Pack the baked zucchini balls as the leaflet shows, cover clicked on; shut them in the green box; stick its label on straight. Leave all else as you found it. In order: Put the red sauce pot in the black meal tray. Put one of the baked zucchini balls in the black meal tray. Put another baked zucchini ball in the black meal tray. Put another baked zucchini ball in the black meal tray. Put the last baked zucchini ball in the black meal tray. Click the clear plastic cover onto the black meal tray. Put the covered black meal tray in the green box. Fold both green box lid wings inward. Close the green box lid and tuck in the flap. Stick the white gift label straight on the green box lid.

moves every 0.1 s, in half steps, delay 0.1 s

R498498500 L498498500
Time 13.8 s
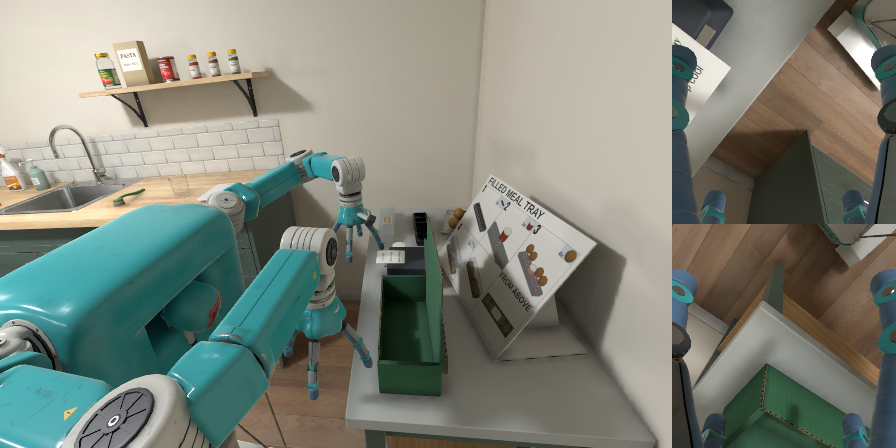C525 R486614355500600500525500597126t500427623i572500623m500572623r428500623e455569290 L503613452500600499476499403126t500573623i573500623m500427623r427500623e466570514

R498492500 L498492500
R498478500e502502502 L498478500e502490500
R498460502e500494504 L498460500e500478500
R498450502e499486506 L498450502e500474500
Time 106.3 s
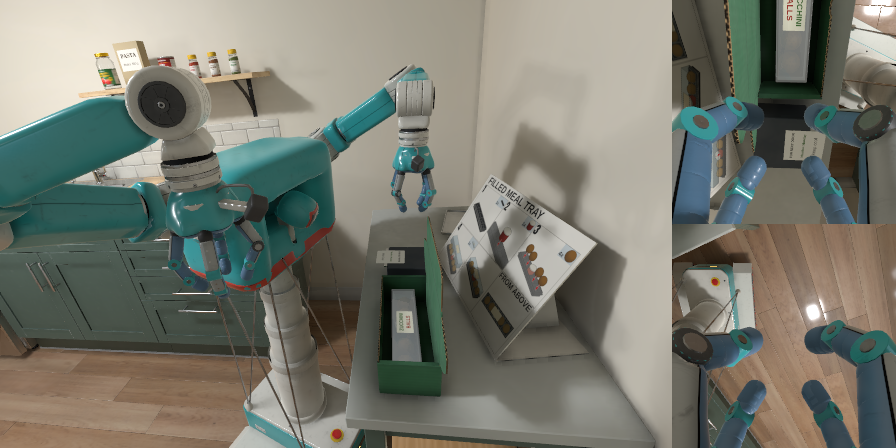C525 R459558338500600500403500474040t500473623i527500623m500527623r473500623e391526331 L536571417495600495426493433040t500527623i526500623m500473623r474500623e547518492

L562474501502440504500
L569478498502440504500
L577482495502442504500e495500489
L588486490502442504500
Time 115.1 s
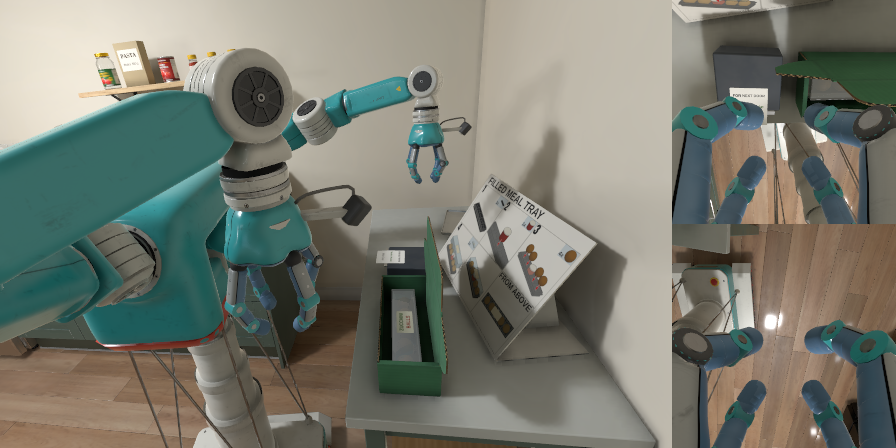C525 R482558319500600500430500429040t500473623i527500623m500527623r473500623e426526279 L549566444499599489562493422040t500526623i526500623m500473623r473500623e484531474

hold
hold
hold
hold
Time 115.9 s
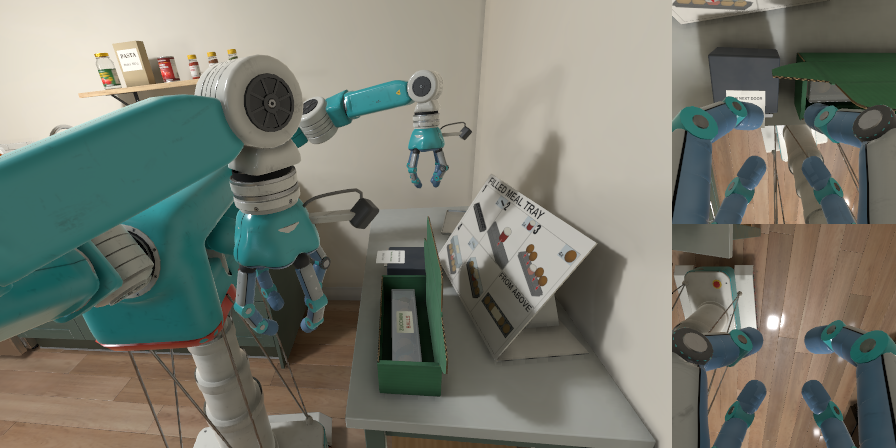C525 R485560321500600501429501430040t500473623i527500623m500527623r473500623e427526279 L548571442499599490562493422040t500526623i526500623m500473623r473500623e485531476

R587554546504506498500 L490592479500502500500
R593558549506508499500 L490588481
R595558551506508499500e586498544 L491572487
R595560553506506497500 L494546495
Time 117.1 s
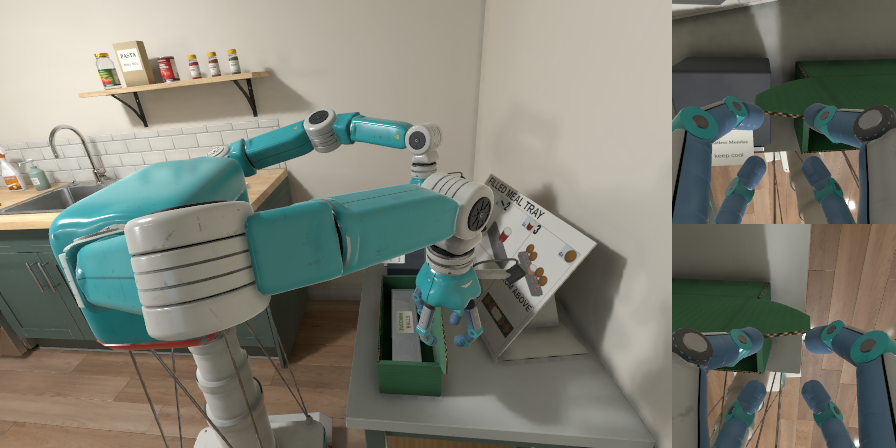C525 R534595347501599510420507440040t500473623i527500623m500527623r473500623e472533304 L547596437498599490560493420040t500526623i526500623m500473623r473500623e488539485

hold
hold
hold
hold
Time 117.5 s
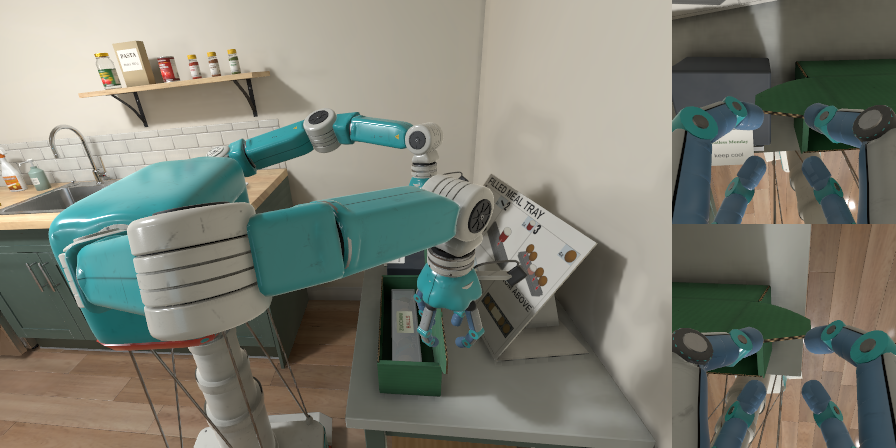C525 R534596347501599510420507440040t500473623i527500623m500527623r473500623e472534304 L547596437498599490560493420040t500526623i526500623m500473623r473500623e488539484

hold
R496496500
hold
hold
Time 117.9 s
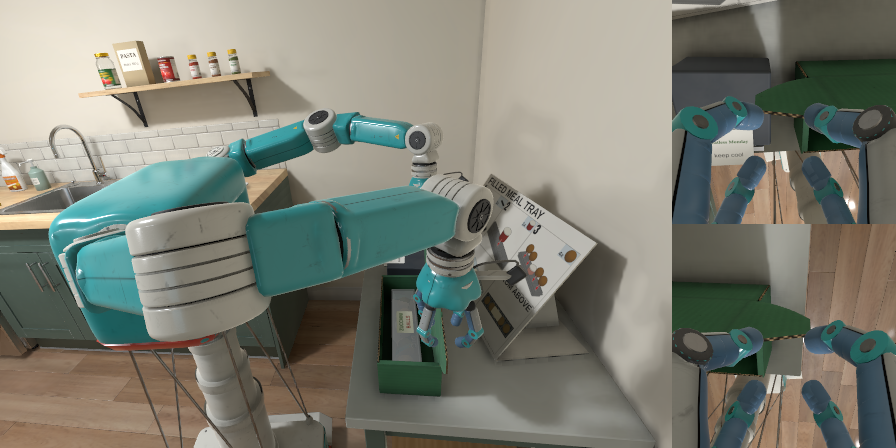C525 R534596347501599510420507440040t500473623i527500623m500527623r473500623e472534304 L547596437498599490560493420040t500526623i526500623m500473623r473500623e488539484

hold
R502496504 L500496502 B499500499
R509496509500498500500 L505496509500498498500 B497500495
R515496510 L509496511 B494500490
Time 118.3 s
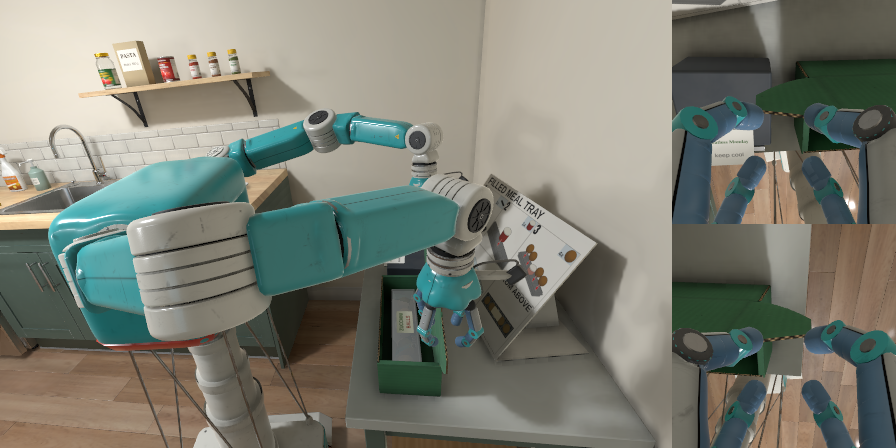C525 R534595347501599510420507440040t500473623i527500623m500527623r473500623e472534304 L547596438498599490560493420040t500526623i526500623m500473623r473500623e488539484

R517498510500498498500 L511496511500498500500 B492500484
R519496508500498498500 L511496509500496500500 B491499482
R523498511500496500500 L513498513500496500500 B491499483
R524498517500496500500 L512498519500496500500 B492498484
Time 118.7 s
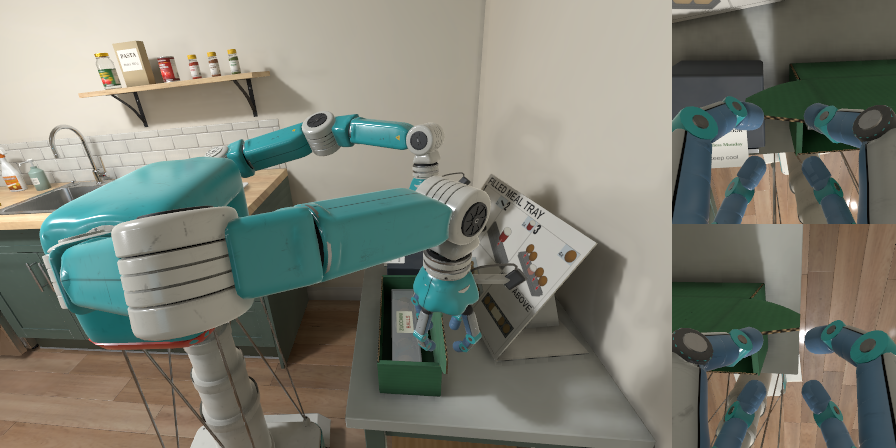C525 R532595344502599510419507442040t500473623i527500623m500527623r473500623e468535306 L547595435499599490559492419040t500526623i526500623m500473623r473500623e487540481

R518498516500496500500 L506498517500496500500 B494497488
R511498513500496500500 L500498516
R508498515 L496498516500496500500
R508498515500498500500 L496498516
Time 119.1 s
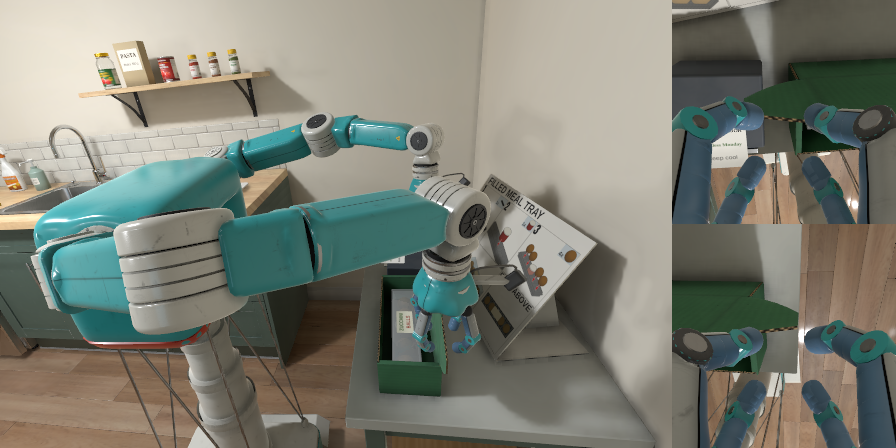C525 R532595344502599510419507442040t500473623i527500623m500527623r473500623e466536309 L547596435498599490559493419040t500526623i526500623m500473623r473500623e487541480

R505496511500496500500 L496496514500498500500
R501496506 L497496510
R500498504
R500498502 L498498502
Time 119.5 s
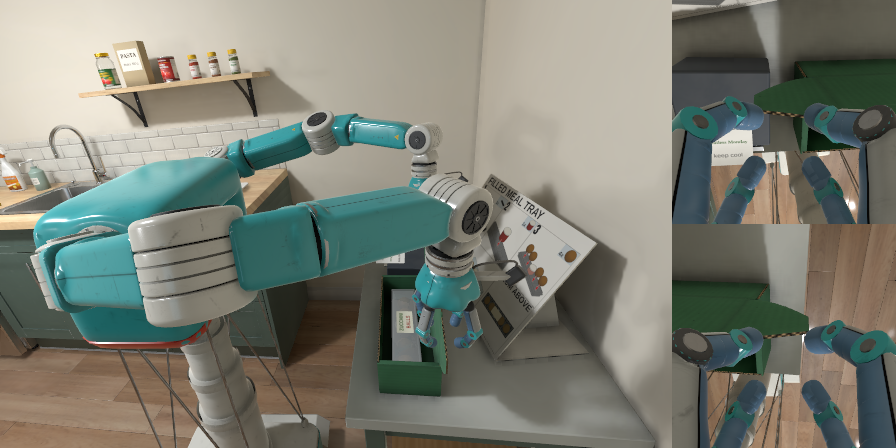C525 R533595346501599510420507440040t500473623i527500623m500527623r473500623e467537311 L547596437498599490560493420040t500526623i526500623m500473623r473500623e487540483

hold
R498496502
hold
R498496500 B500500500
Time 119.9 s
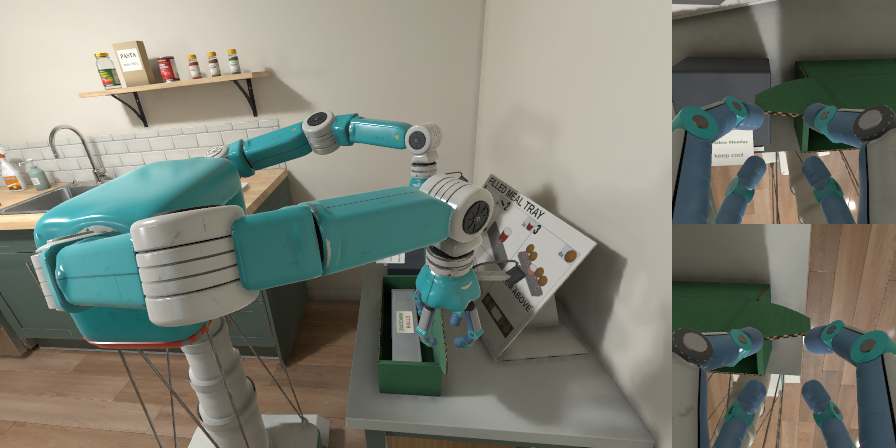C525 R534596347501599510420507440040t500473623i527500623m500527623r473500623e467537311 L547596437498599490560493420040t500526623i526500623m500473623r473500623e487540483

L498496500
Re500508500 L498494500e500508500
R498494500e500516502 Le498514500
Re498520502 Le498518498
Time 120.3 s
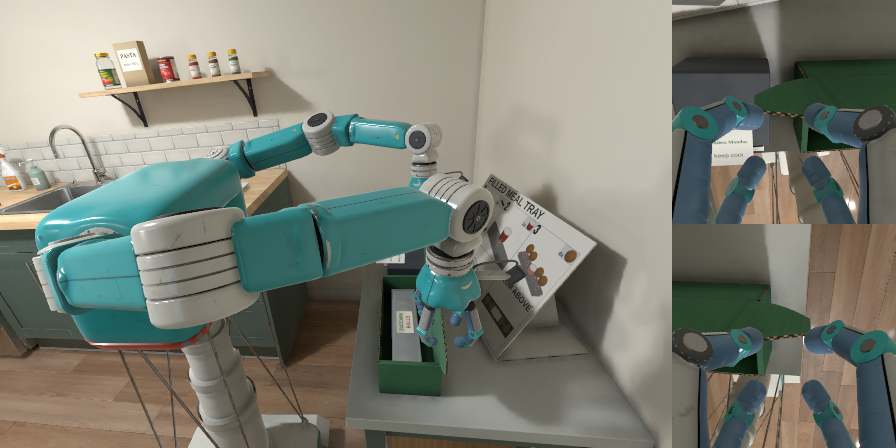C525 R534596347501599510420507440040t500473623i527500623m500527623r473500623e467537311 L547596437498599490560493420040t500526623i526500623m500473623r473500623e487540483

R498494500e498518502 Le498516498
R498496500e500518502 L498496500e500516498
R498498500e500514502 Le500514498
Re500510500 L498500502
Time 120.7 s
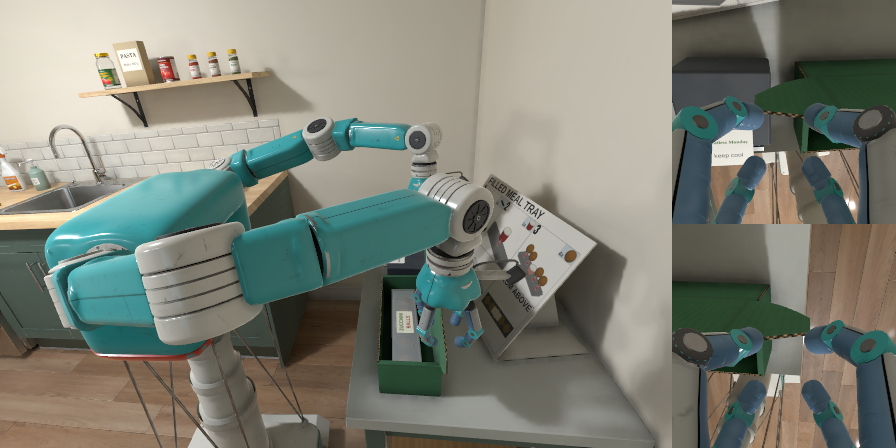C525 R534595347501599510420507440040t500473623i527500623m500527623r473500623e467541312 L547596437498599490560493420040t500526623i526500623m500473623r473500623e487544483

L498498502
L498496500
hold
hold
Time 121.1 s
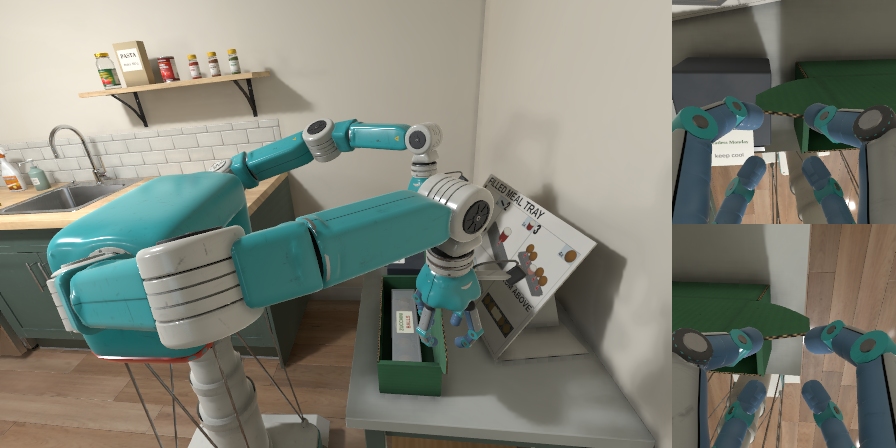C525 R534595347501599510420507440040t500473623i527500623m500527623r473500623e467542312 L547596437498599490560493420040t500526623i526500623m500473623r473500623e487545483

hold
R501524508t500504500i495500500m500495500r505500500 L496524496t500494500i495500500m500505500r504500500
R504548517 L497550490
R504552515t500504500i495500500m500495500r505500500 L499556490500498500500t500494500i495500500m500505500r504500500
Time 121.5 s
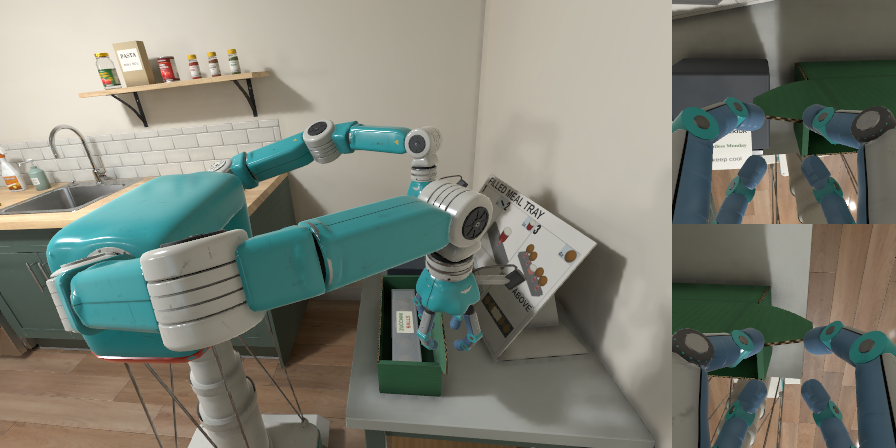C525 R534599348501599510420507440036t500475623i525500623m500525623r475500623e467543312 L546600437498599490560493420035t500524623i525500623m500475623r475500623e487546483

R501542508t500504500i495500500m500495500r505500500 L499542494t500494500i495500500m500506500r504500500
R498524504t500504500i495500500m500495500r505500500 L496522498t500494500i495500500m500505500r504500500
R498506502t500504500i495500500m500495500r505500500 L496506498t500494500i495500500m500506500r504500500
Rt500504500i495500500m500495500r505500500 L498500500t500494500i495500500m500506500r504500500
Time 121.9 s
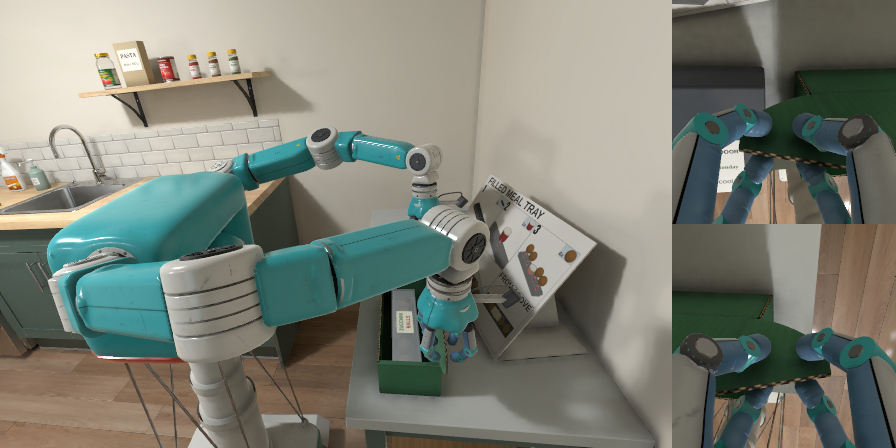C525 R535607349501599510420507440025t500480623i519500623m500519623r481500623e469548312 L547608435498599490560493421022t500516623i519500623m500481623r479500623e488551483

Rt500504500i495500500m500495500r505500500 Lt500494500i495500500m500506500r504500500
Rt500504500i495500500m500495500r505500500 Lt500494500i495500500m500506500r504500500
Rt500504500i495500500m500495500r505500500 Lt500499499i495500499m500506499r505500500
Rt500504501i494500500m500494500r505500500 Li494500499m500506499r505500500
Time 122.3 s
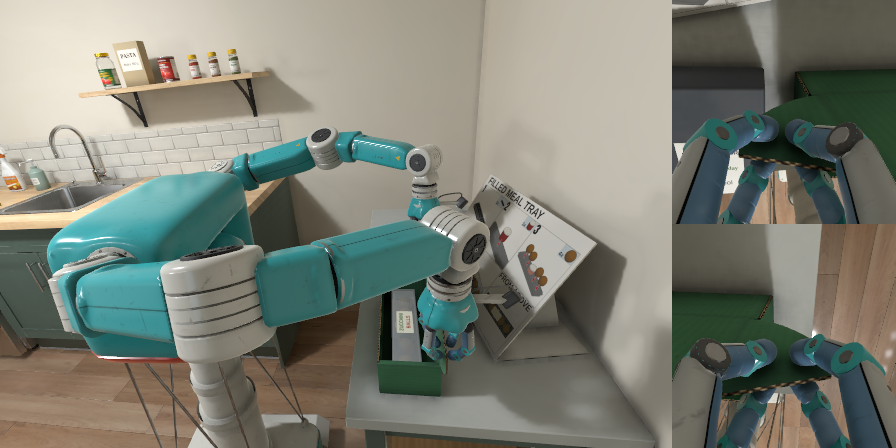C525 R535607349501599510420507440015t500485623i514500623m500514623r486500623e469548312 L547608435498599490560493421009t500510624i513500623m500488624r484500623e488551483

R496498502500502500500t500504501i494500500m500494500r506500500 L498498500500498500500i495500500r505500500
R492498501500512500500t500505500i494500500m500494500r506500500 L492496501500488500500i496500500m500500499r505500500
R488496503500526500500t500506499i499500499m500499499r506500499 L486496500500474500500i501500500r505500500
R483496504500542498500t500502499i496500498m500496498r503500498 L482496500500458500500r505500500
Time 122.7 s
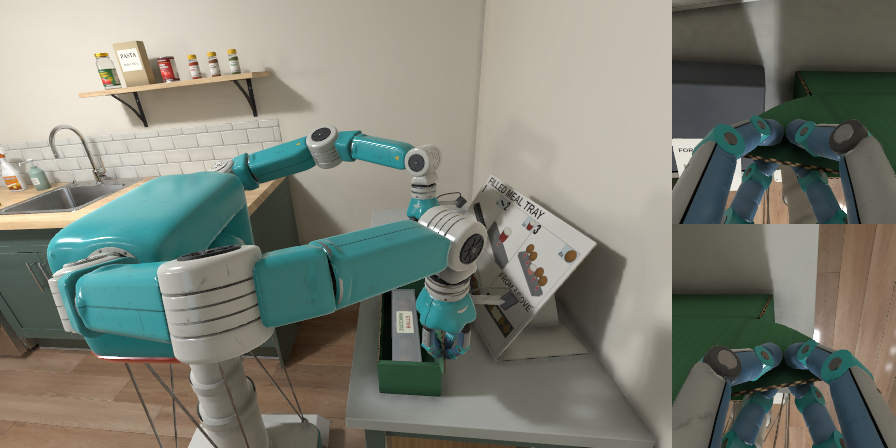C525 R534607350502599510416507446006t500489624i510500625m500509624r491500624e469547312 L546608436499599490566493425008t500511623i510500624m500490623r489500623e488550484

R479498508500552498500t500511493i480500488m500481488r518500488 L478496498500448500500i498500499m500501500r501500499
R477496511500558500500t500520485i467500474m500469476r531500475 L474496495500442500500t500490494i482500490m500516491r515500490
R476496513500560500500t500526480i461500463m500464466r537500465 L473498493500440500500t500480487i468500477m500528479r528500478
R480494518500560500500t500524481m500465467e490476501 L475496489500440500500t500475481i461500465m500533469r534500467
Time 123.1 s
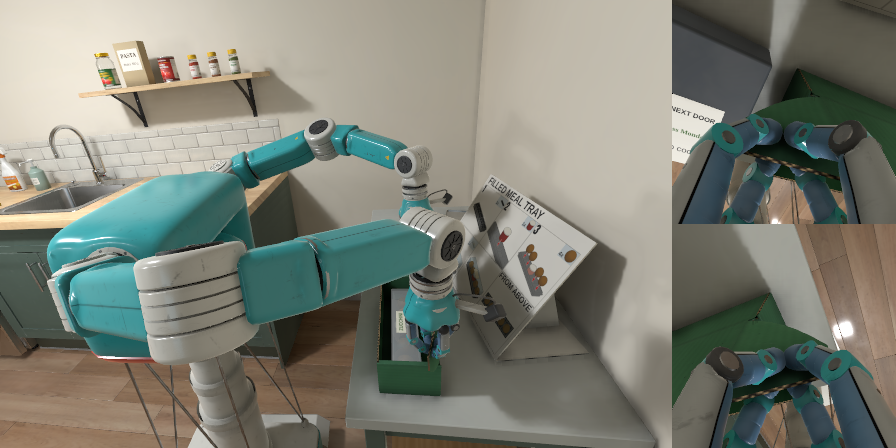C525 R530608351506600508402507483000t500493622i509500624m500506623r493500623e466544309 L541608435503599490590493456002t500509621i510500623m500493621r492500622e487546489

R482496518500560500500t500523482e493474507 L477496487498440500500t500478483i463500466m500531471r533500469
R484494520500560498500r535500466 L479494486498440500500t500481486i466500471m500529475r531500473
R485496523500560498500 L480496482500440500500t500479483i464500467m500531471r533500469e490474483
R489496525502558498500 L482496478500442498500e491474475
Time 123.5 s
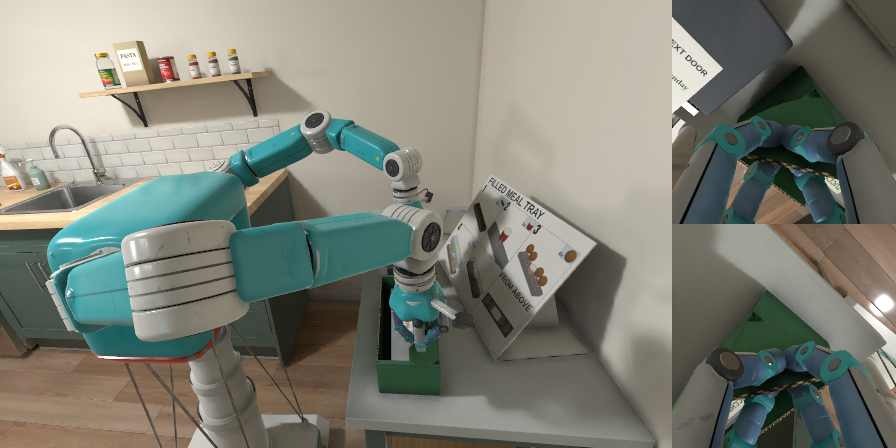C525 R526608355509599504404508528000t500493622i508500623m500506622r493500623e465540310 L537608433507599493600493500000t500507621i509500623m500494621r493500622e485541489

R491496525502558498500 L484496478500442498500e491478475
R491496527500556496500 L484496478498444496500
R491498527499552492500 L484498478497448494500
R487500525500544486500 L482500480495456487500
